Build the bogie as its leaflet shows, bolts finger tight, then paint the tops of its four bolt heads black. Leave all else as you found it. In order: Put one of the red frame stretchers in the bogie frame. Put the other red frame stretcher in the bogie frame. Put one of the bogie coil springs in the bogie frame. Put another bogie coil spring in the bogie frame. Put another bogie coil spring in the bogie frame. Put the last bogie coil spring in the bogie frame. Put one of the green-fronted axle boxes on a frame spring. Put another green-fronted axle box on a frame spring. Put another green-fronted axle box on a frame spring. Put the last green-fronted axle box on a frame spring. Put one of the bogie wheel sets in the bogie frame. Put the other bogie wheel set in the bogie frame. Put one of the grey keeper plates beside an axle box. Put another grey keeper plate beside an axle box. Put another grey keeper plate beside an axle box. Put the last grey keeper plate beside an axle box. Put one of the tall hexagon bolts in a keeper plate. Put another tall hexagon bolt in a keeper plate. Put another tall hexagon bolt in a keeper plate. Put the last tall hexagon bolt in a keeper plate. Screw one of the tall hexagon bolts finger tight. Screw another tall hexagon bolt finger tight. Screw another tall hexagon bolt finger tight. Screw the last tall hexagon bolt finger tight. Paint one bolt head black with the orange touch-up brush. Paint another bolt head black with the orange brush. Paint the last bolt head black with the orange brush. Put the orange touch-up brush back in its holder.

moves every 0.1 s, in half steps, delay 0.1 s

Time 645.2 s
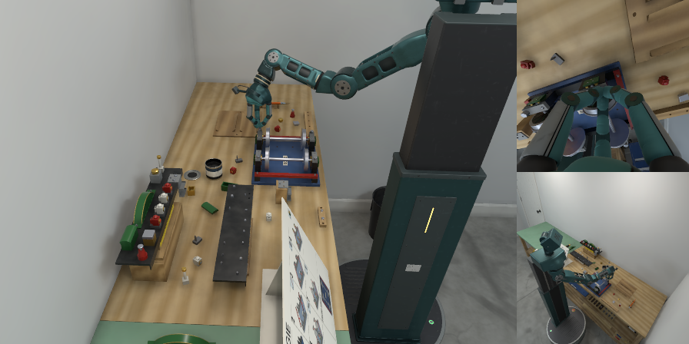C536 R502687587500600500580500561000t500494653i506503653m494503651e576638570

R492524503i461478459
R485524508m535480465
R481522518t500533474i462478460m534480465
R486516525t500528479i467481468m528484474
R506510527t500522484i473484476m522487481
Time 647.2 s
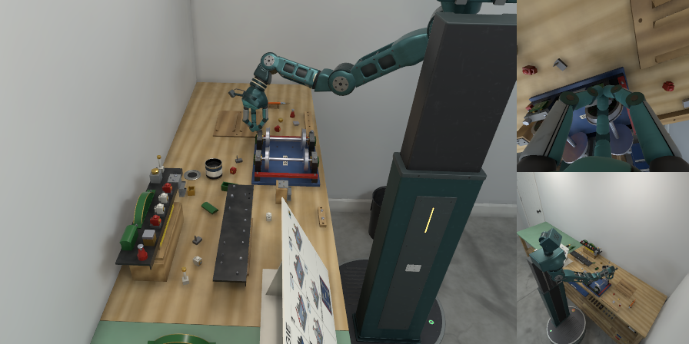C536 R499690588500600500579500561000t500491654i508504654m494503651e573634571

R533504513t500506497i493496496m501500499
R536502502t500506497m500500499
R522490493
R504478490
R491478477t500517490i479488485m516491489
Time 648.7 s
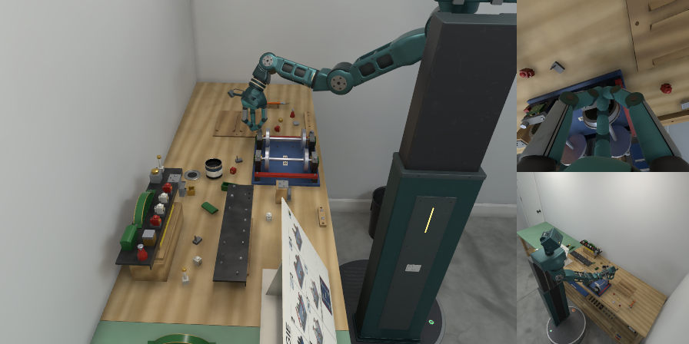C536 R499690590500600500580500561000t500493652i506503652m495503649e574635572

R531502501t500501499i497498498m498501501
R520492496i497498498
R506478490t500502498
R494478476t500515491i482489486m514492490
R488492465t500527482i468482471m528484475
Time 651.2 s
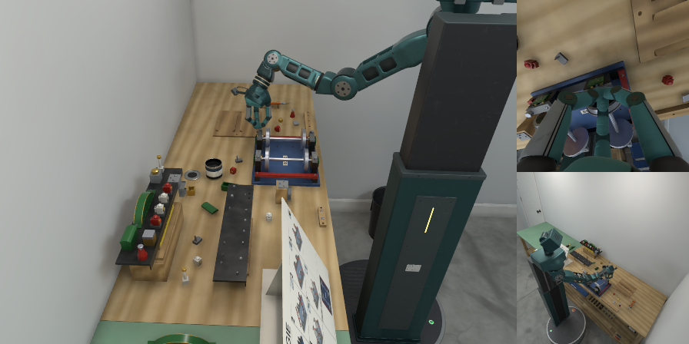C536 R502687586500600500580500561000t500494651i505503651m495503649e575638569

R500508500t500517489i478487482m519489486
R500524500t500511494i485491490m511494493
R496528502t500504497i493496496m503498498
R489520506t500500499i499499500m499501501
R487514515m498501502
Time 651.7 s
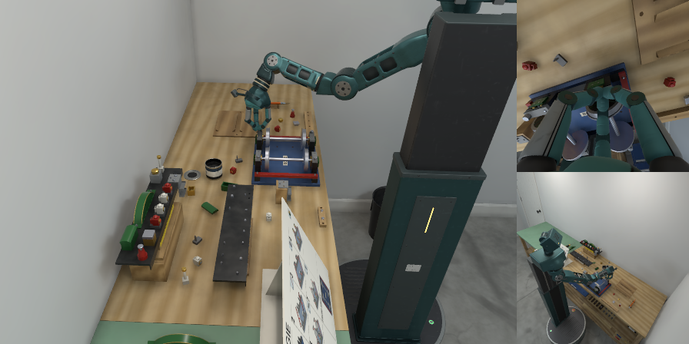C536 R501690586500600500580501561000t500492651i506503652m494504649e575637569

R489508525
R501506530
R516504527
R527504518
R530506505
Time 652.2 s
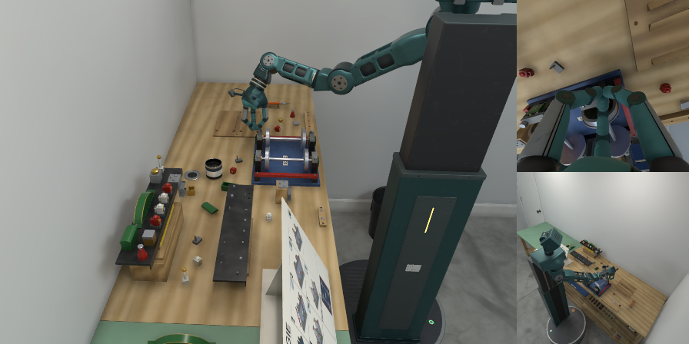C536 R500690590500600500580500561000t500491651i507504652m494503649e574636572

R525498495m498501501
R515482492
R500476484t500503499
R488484471t500515492i482490487m515491490
R486504467t500526483i469482471m529484475
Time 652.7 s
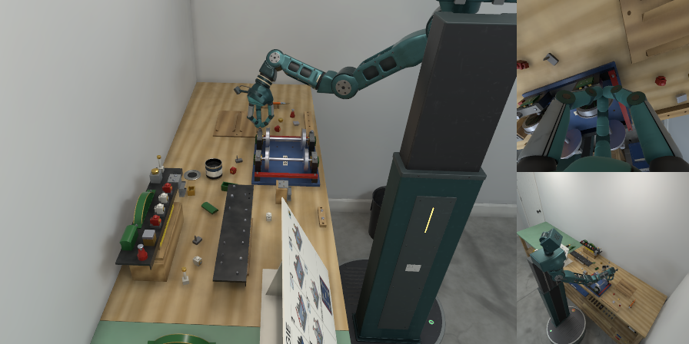C536 R504688590500600500580500560000t500491651i507504652m492505650e577639571

R493522481t500532477i463479461m534480466
R494528498t500531477i463479462
R488518508t500531477m533481467
R487512515i463479463m533481468
R490506526t500526482i468481470m528484475
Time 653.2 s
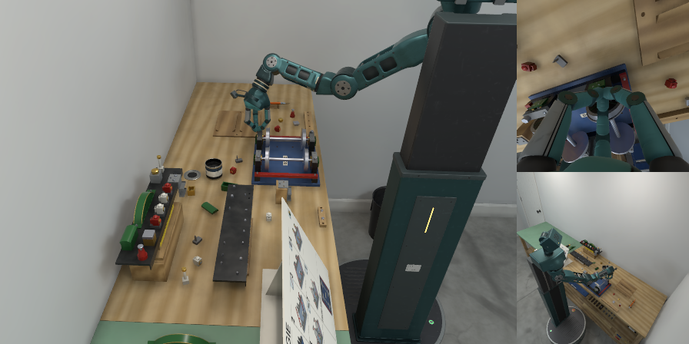C536 R501690585500600500579500561000t500494650i505503651m495503649e575637569

R502504528t500520487i474485479m522487483
R515502526t500514491i481489486m515491490
R524504515t500508496i489493493m507496496
R530506505t500501499i497498498m499500501
R525498495t500501499i498499499m498501501
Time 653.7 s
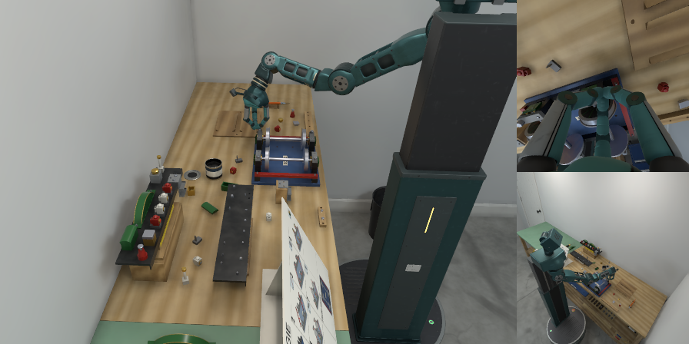C536 R501690591499600500580500561000t500493651i506504652m495503649e575637572

R517482493
R500476484
R489484470t500514492i482490487m515491490
R486504467t500526482i468482471m529484475
R492522482t500532476i463478461m534480466
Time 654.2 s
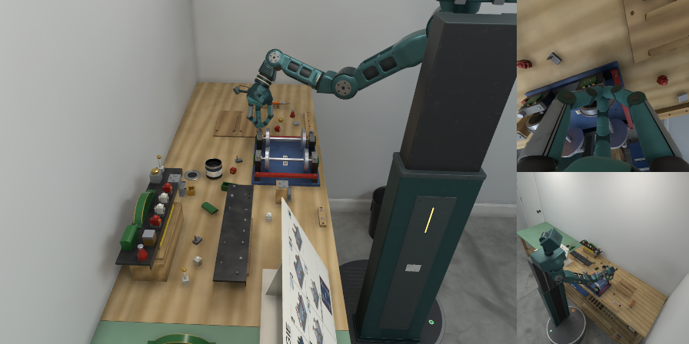C536 R503687588500600500580500561000t500493651i506504652m493504650e576638570

R493528499t500531477
R489518509t500531477i463479462m533481467
R488510516
R490504526t500526482i468481470m528484475
R501502530t500520487i474485479m522487483
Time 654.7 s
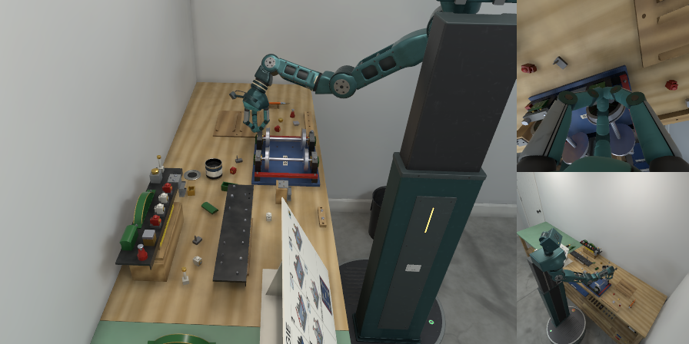C536 R500691586500600500579500561000t500494651i505503651m495503649e574636570

R515502526t500514491i481489486m515491490
R525504517t500508496i489493493m507496496
R530506505t500501499i497498498m499500501
R525498495t500501499i498499499m498501502
R515482492
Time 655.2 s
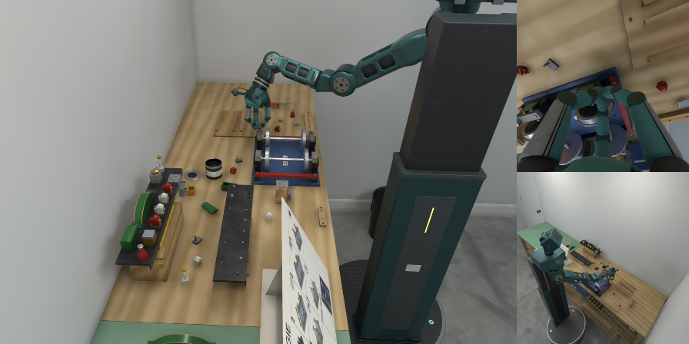C536 R502690591499600500580500560000t500492651i506504652m494503649e575637572

R500476484m499501501
R489484470t500514492i482489487m515491489
R488502468t500526482i468482471m529483474
R492522482t500532476i463478461m535480465
R493528499t500531477
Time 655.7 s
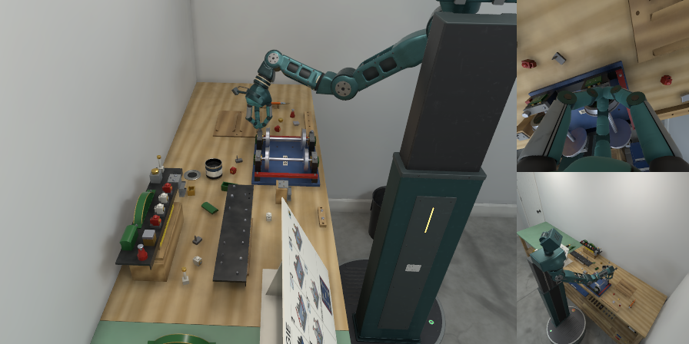C536 R502687586500600500580500561000t500494650i505503651m494503649e576639569

R488518508t500531477i463479463m534481467
R488510516
R490504526t500526482i468481470m529483475
R501504530t500520487i474485478m522487482
R515504526t500514491i481489486m515491489
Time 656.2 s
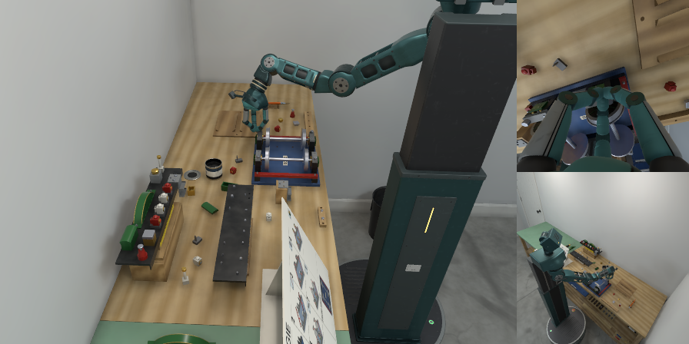C536 R499691587500600500579500561000t500494651i505503651m495503649e573635570

R525504517t500508495i489493492m508496495
R530506505t500501499i497498499m499500501
R525498498t500501499i498499499m498501501
R517482493
R502476483t500502499
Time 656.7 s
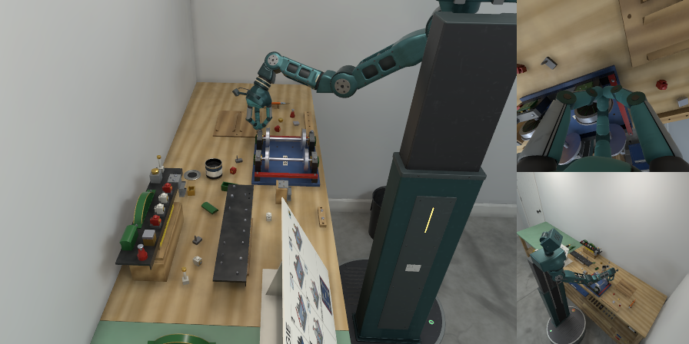C536 R503690591500600500580500560000t500492651i507504653m494504650e576638572

R489484470t500514492i482490487m515491490
R488504468t500526482i469482471m529483475
R492522482t500532476i463478460m534480465
R493528499t500531477i463479461m534481466
R488518508t500531477i463479463m533481467
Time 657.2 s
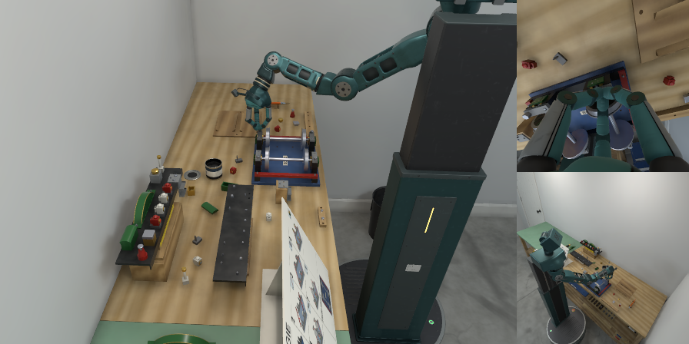C536 R502689585500600500580500561000t500494650i505503651m495503649e575638569

R488510516m534481467
R490504526t500526482i468481470m529484475
R501502530t500520487i474485479m522487483
R515502526t500514491i481489486m515491489
R525504517t500508496i489493493m508496496
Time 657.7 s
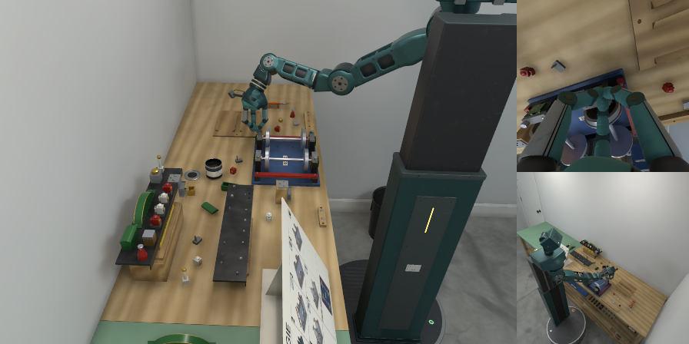C536 R499691588500600500580500561000t500494651i505503651m495503649e573635571

R530506505t500501499i497498498m499500501
R525498498t500501499i498499499m498501501
R517482493
R506474490500484500500t500501499i498499499m498501501
R502478489500456500500t500495500i503502500m495503501
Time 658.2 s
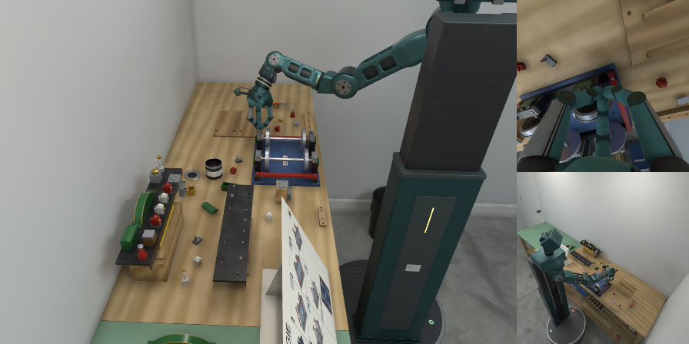C536 R504689591500600500580500561000t500492651i507504652m492504650e577638571

R501486487500434500500t500490501i509505501m491505502
R501488490500426500500t500489501i510506501m491505502
R501492490500442500500t500494500m495503501
R501494493498470499500t500498500i503502500
Rt500501500
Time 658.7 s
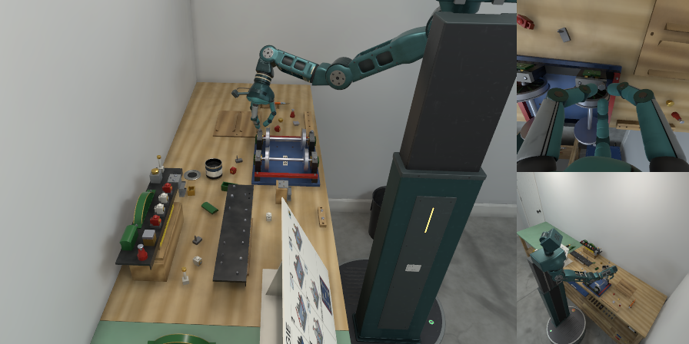C536 R504685588500600500542500591021t500481652i516509653m484510652e571630574

Ri499500499m501500500
hold
Rm501499500
Rt500501500i499500500
hold
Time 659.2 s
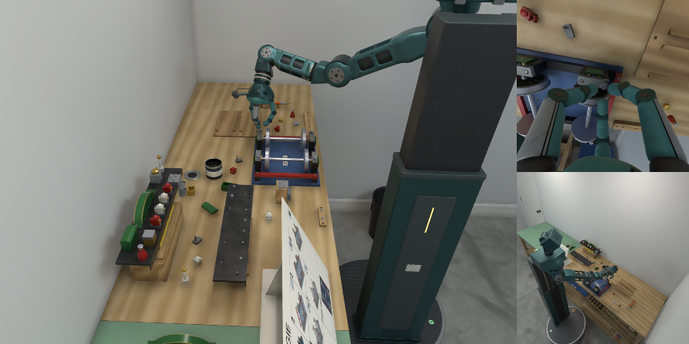C536 R505685587500600500539500592020t500482652i516509652m484509652e570629574

R500502500t500501500i498499500m502499500
R502506501t500504500i496498500m504498500
R500508503502500501500i496498500m504498500
R500506503t500504500i496498500m504498500
R500504500t500504500i496498500m504497500
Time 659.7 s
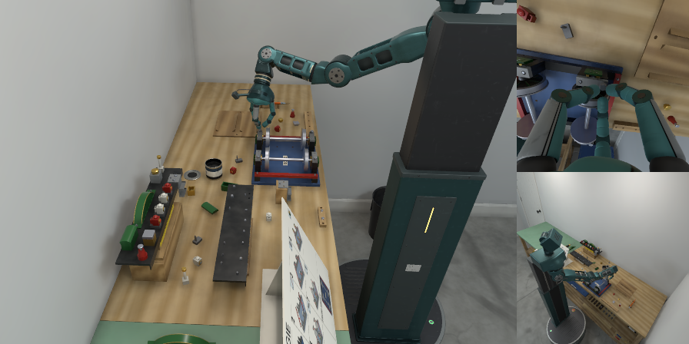C536 R505686588500600500539500592012t500486652i512507652m488507652e570629574

R500510500t500504500i496498500m504497500
R500520500t500504501i496498500m505497500
R500528500t500504501i496497500m505497500
R500532500500502500500t500505500i496497500
R501530498500514500500t500506497i493496496m509495495
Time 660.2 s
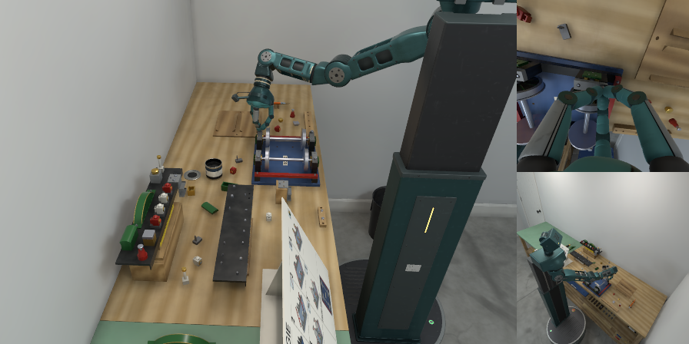C536 R504689588499600500539500592001t500491653i507504653m492504653e570629574

R501532498498528499500t500520488i476486482m525485481
R501532498498536496500t500530478i464479466m537479464
R501530498498538496500t500532475i462478461m540477459
R501530498500538497500
R501530498498538499500
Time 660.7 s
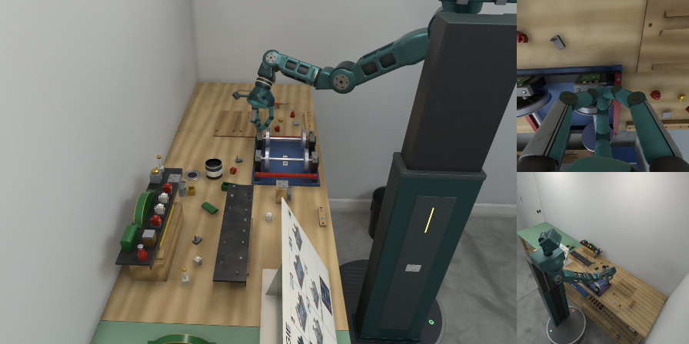C536 R504689588499600501563500577000t500493652i506504652m493504653e574636572

R500530500498538499500
R500530500497538497500
R500530500498538496500
R500530500500538497500
R500530500500538497500
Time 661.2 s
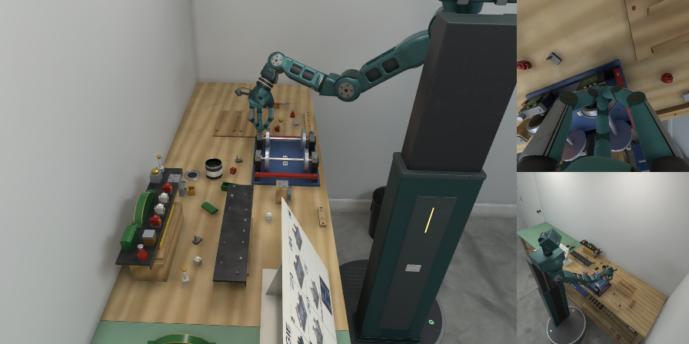C536 R505689588499600500583501556000t500493652i506504652m493504653e577640570

R500526500498536499500
R500506500498524499500
R500486500498502499500t500532476i462478462m539477460
R500482500500458497500t500523483i471483474m530482472
R500482500500416500500t500505495i490494492m510494491
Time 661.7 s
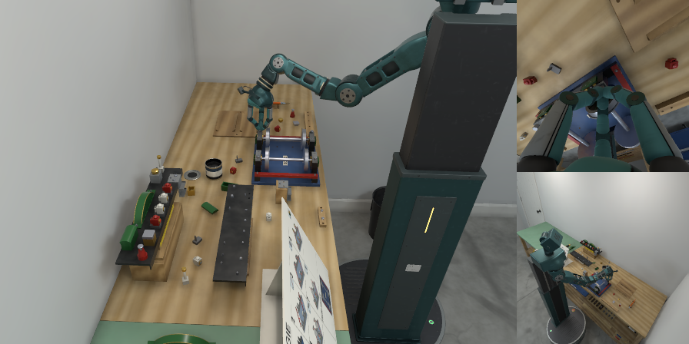C536 R505689588500600500591500542000t500493652i506504652m494504653e580644567

R500484500500394503500t500491500i506504500m494504499
R504494498499396502500t500490501i509505501m491505500
R500494500499432502500t500492502
R497492500500472500500m495503501
Rm498501501
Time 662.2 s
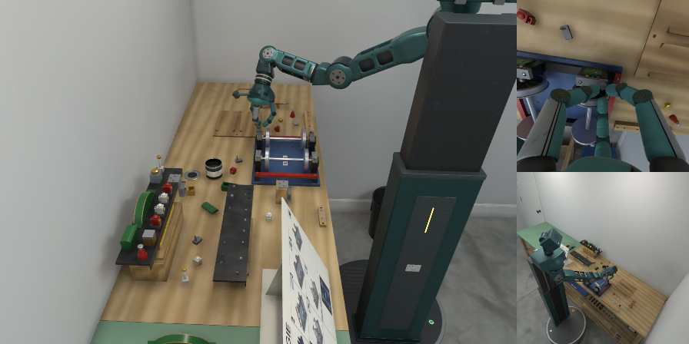C536 R505686588499600500539500592015t500484652i513508652m487508652e571631574

R501496498
hold
hold
hold
hold
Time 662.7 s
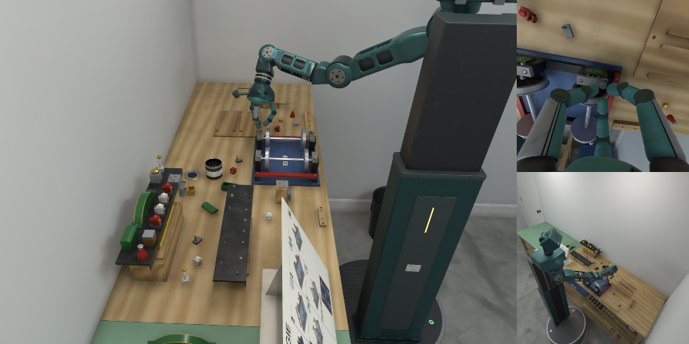C536 R505685588500600500539500592017t500483653i514508652m485509652e571630574

hold
R501504498498500499500t500503500i498499500m502499500
R501508498t500506500i496498500m504498500
R500508500i496498500m504497500
Rt500506500i496497500m504497500
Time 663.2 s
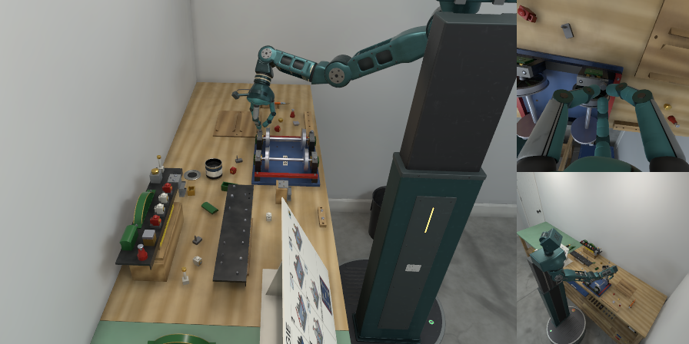C536 R505686587500600500539500592011t500487653i512507653m487507653e570629574

R500510500t500506500i496497500m505497500
R500518500t500506500i495497500m505497500
R503530500i495497500m505497500
R500532500500502500500t500503499i498499499m502499499
R503532500500514500500t500515491i482490488m518489487
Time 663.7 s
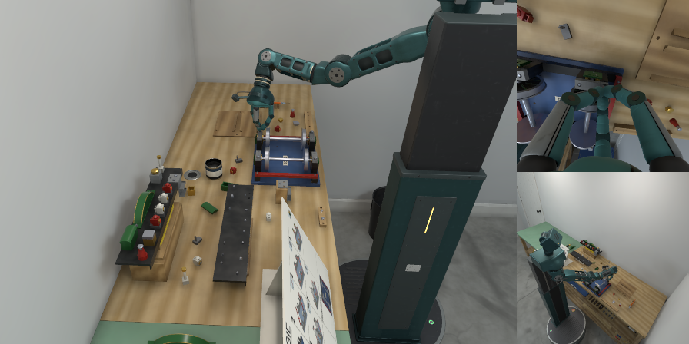C536 R504689587499600500539500592000t500494653i508504653m492505654e570629574

R503532500500528497500t500527482i469482473m532481472
R502532501498536496500t500534474i461477460m539477460
R502532501498538496500
R502532501500538497500
R502532501500538497500
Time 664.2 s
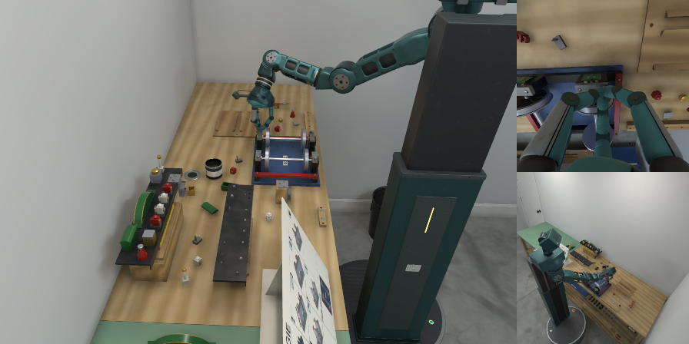C536 R504689587499600500561501579000t500495653i508504653m493504652e573634573

R502532501498538496500
R502532501498538496500
R502532501498538496500
R502532501500538497500
R502532501500538497500
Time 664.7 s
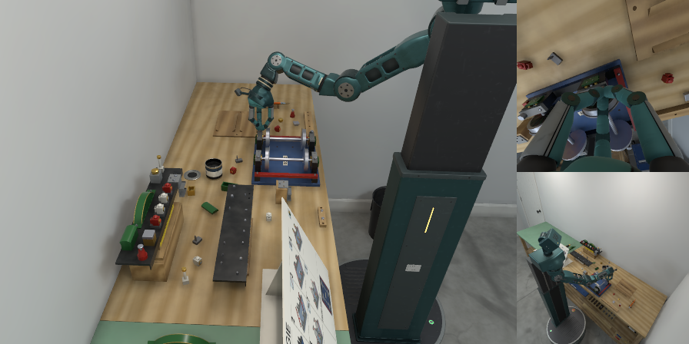C536 R504689587499600500583501556000t500495653i508504653m493504653e577640570

R502528501498536496500
R502508501498524496500
R502488501498502496500t500533475i461478461
R502482501500458497500t500524482i470482473m530483473
R504482501500418500500t500505494i489494491m510494491
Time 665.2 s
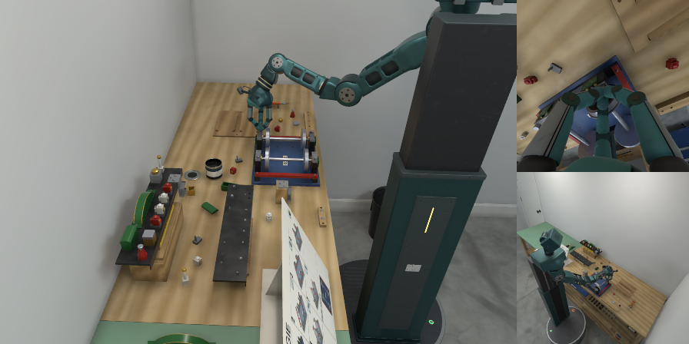C536 R504689587501600499591499542000t500494653i507504653m493504653e579643567

R504484501500394503500t500491499i505503499m494503499
R503488500497394503500t500489501i508505501m492505501
R498494499497432500500
R496492499499472502500
hold
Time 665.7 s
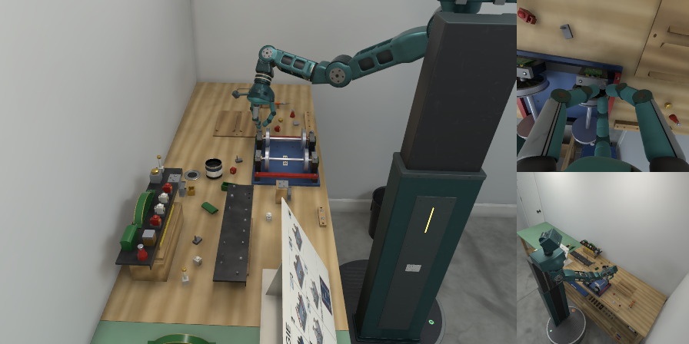C536 R504686588500600500539500592015t500484653i514508652m487508652e570629574

R503496500500500500500
hold
hold
R499502502
hold
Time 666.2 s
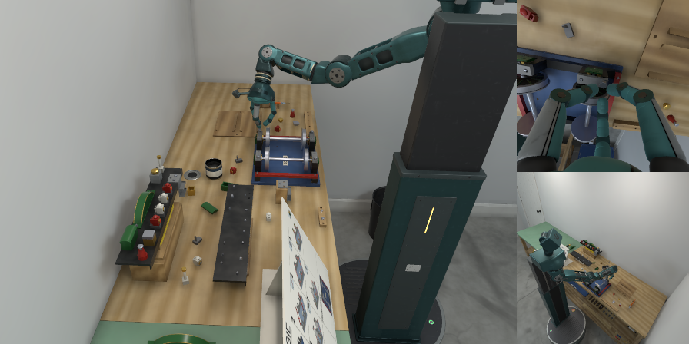C536 R505685587500600500539500592016t500483653i514508652m486508653e570629574

hold
R495502496500530500500t500503500i498499500m503499500
R491506492500558500500t500506500i496498500m504497500
R489510488500574500500i496497500m505497500
R489508491502570501500t500506500i495497500m505497500
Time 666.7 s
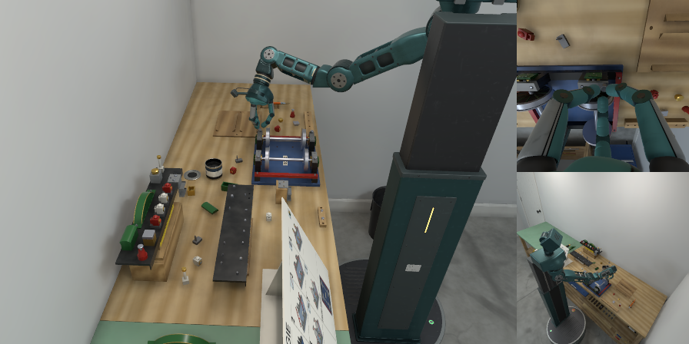C536 R503686586500600499566500575008t500488653i511506653m489506653e574635571

R492506493502546501500t500506500i495497500m505497500
R497506497t500506500i495497500m505497500
R500516500i495497500
R502528501500500500500t500506497i494496496m507496496
R493524505t500506497i494497497m507496497
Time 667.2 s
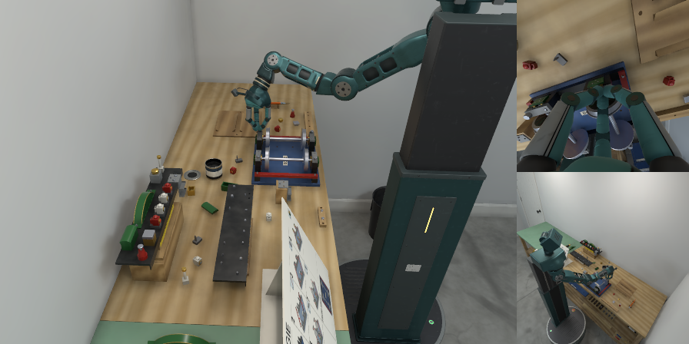C536 R502688586499600500580501560000t500493654i507504653m493504653e576639569

R486524509t500506497i494497497m507496497
R484522518t500506497m507496497
R489522525
R503518527t500506497m505497497
R520510520t500506497
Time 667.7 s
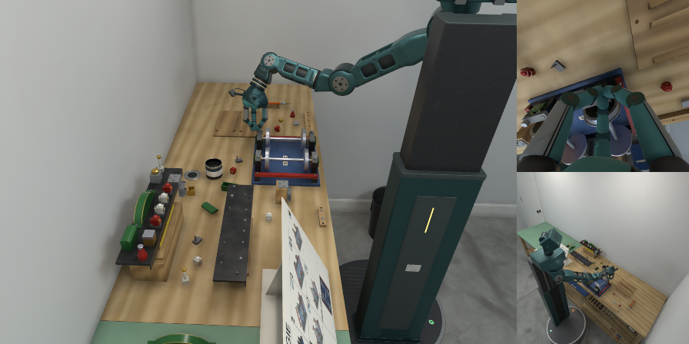C536 R499690590500600500580500560000t500492654i507504654m495503653e573635571

R532506509
R534502498t500505497m504498498
R521490492
R508480488
R493480475t500517490i480488485m520489486
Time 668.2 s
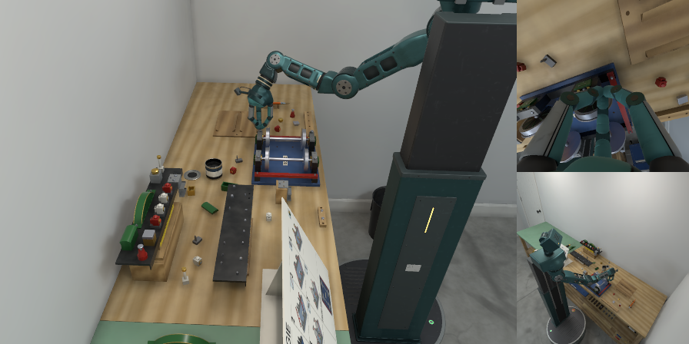C536 R504688591499600500580500560000t500492653i507504654m494504653e577639571

R488492463t500528480i467481469m533481470
R491512471t500534473i461478458m539478458
R495526490i462478460m538478459
R492524506t500533475m538478460
R488518514
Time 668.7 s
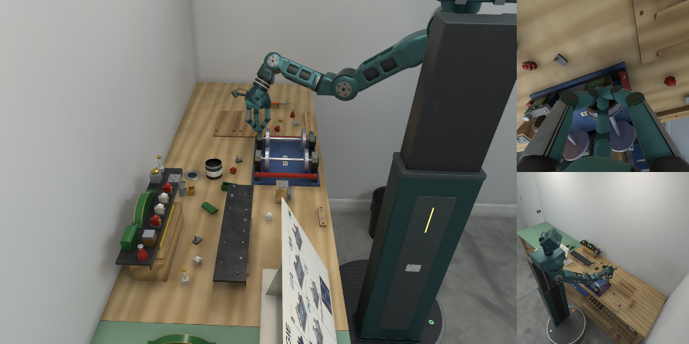C536 R502689585499600500580500560000t500494652i505503652m495503652e576639569

R489510522t500531477i465480465m536479464
R493504529t500525482i471483473m530483473
R509502529t500519487i477487481m523487481
R523504528t500513492i485491489m516491489
R531506514t500506496i493496495m507496495
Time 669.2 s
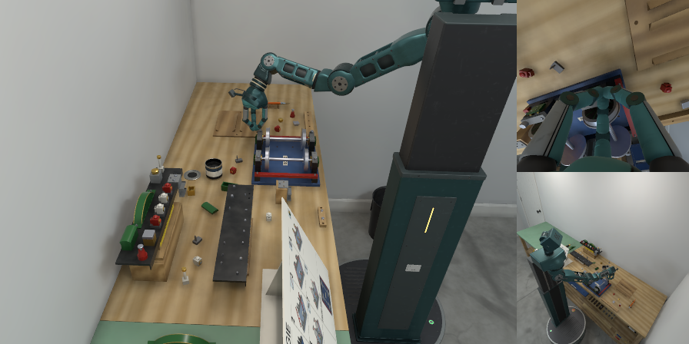C536 R500690590499600500580501560000t500493652i506504652m495503652e574636572

R531506504t500502498i498499498m501499499
R518490492t500502498
R506474490501494498500t500502498m502499499
R502472489501470498500t500498499i500500499m499501499
R503482487500444500500t500492500i506504500m493504500
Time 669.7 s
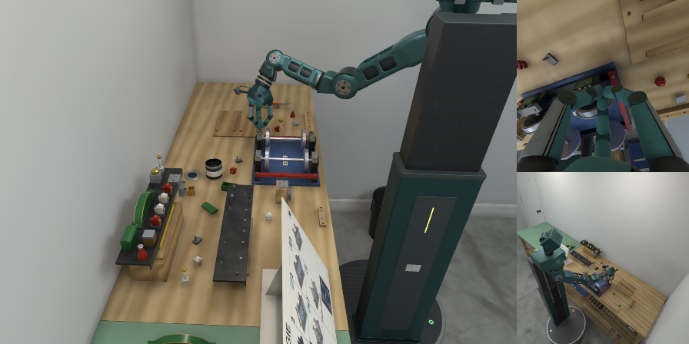C536 R504688590500600501578500563000t500492652i507504652m493504652e577639571

R502488489498430499500t500488501i510506501m489506501
R502492489498430499500t500491501
R499494492497454500500i505503501m495503501
Rt500500499i501501500
R501498498500498500500t500501500i499500500m501500500
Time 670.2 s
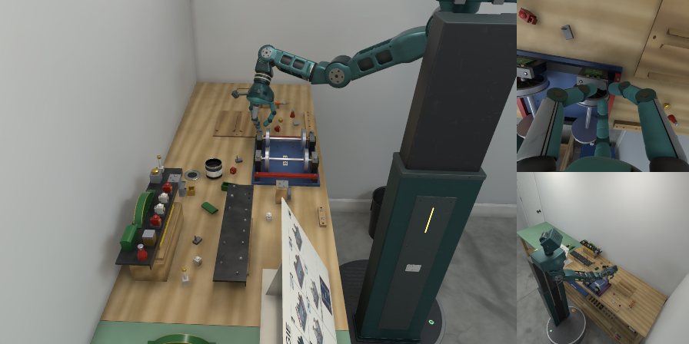C536 R504685587500600500539500592022t500480652i517510653m483510653e570630574

hold
Rt500501501i499499500m501499500
Rt500501500
Rt500501500
hold
R502504501t500505500i495497500m505497500
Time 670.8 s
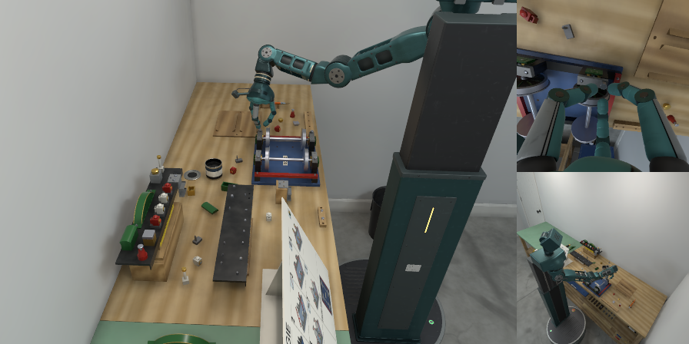C536 R505685587500600500539500592020t500482652i516509653m484509653e570630574

R500508503
R500510503t500505500i495497500m505497500
Rt500505500i495497500m506497499
R500506500t500505500i495497500m506497499
R500514500t500505500i495497500m505497500
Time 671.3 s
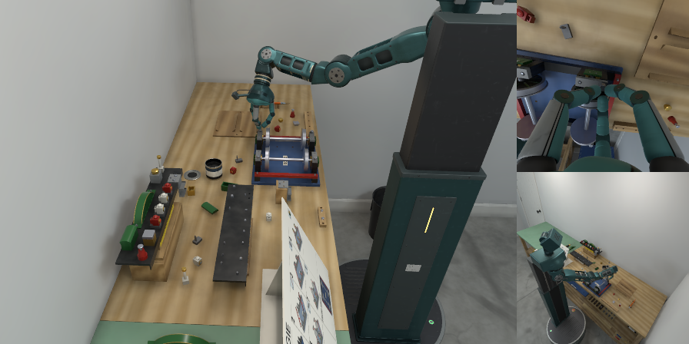C536 R504687588500600500539500592005t500489652i509505653m491505653e570629574

R501524498t500505500i495497499m504497500
R500532500t500504498i494497497m505497497
R500532500500508500500t500510495i487492492m513492492
R500532500501522498500t500522486i472484478m528484478
R500532500500532497500t500531477i461478462m539478462
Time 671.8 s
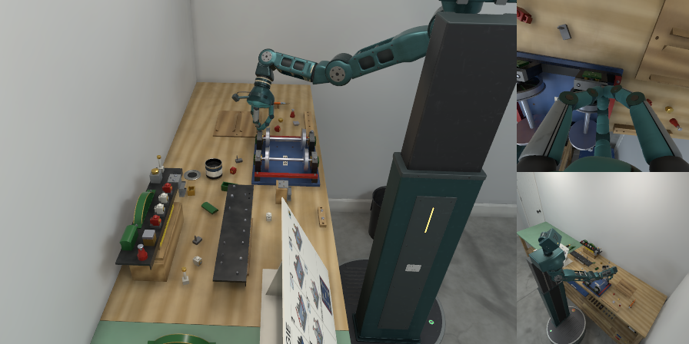C536 R504689588499600500541500591000t500493652i507504653m493504653e570628574

R500532500498536496500t500533475i460477459m539477460
R500532500497538497500
R501532498500538497500
R501532498500538497500
R501532498500538497500
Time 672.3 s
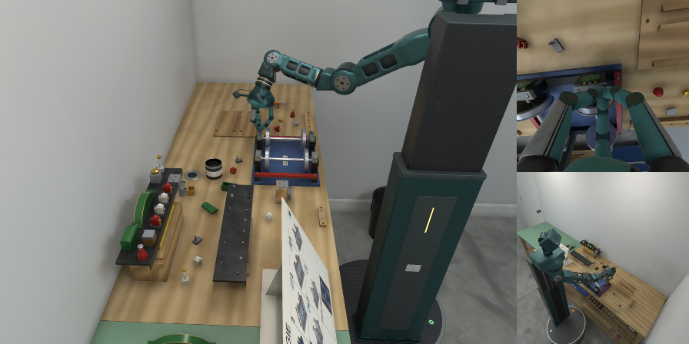C536 R505689588499600500566500575000t500493652i505503652m494504652e575636572

R500532500498538499500
R498532499500538497500
R498532499500538497500
R498532499500538497500
R498518499497530497500
